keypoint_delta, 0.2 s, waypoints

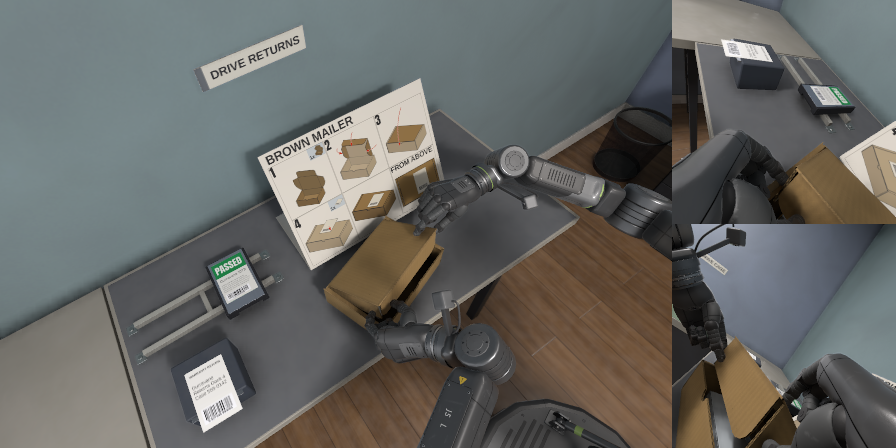R 134 702 451, -58 73 -35, -66 -68 -33, 22, tips 15 22 124, 15 74 126, 6 43 72, -10 41 64, -21 39 58. L 32 720 284, -20 58 79, 91 -20 37, 18, tips 14 -23 124, 15 -70 125, 6 -43 70, -10 -41 62, -22 -40 56. Base. Camera 1644, -7 82 56, 100 8 0

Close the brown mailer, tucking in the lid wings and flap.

R498497493509506512513517510t500499500i501498500m500500500r500500501l500500501 L502503499488506495494498499t501498500i500501500m500500502r500500501l501500501 B500500500
